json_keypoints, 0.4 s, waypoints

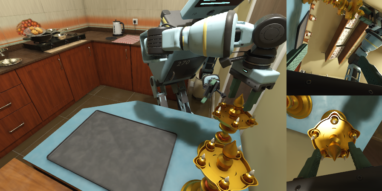R 622 -207 298, 0 2 -100, -98 21 1, 60. L 348 -37 121, 53 -82 21, 2 26 96, 110. Base. Camera 858 -633 578, -77 31 -56, 38 93 -1
{"right": {"points": [621.9, -208.9, 418.1, 660.4, -215.3, 297.9, 582.6, -198.8, 298.4]}, "left": {"points": [283.6, 61.3, 96.1, 349.0, -19.9, 184.2, 346.6, -53.9, 58.7]}, "base": [0.0, 0.0, 0.000]}

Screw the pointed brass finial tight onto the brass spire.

{"right": {"points": [620.4, -227.6, 465.6, 659.0, -234.1, 345.4, 581.2, -217.5, 345.9]}, "left": {"points": [283.7, 61.3, 95.3, 348.7, -19.8, 183.7, 346.3, -54.2, 58.3]}, "base": [-0.1, 0.0, 0.000]}
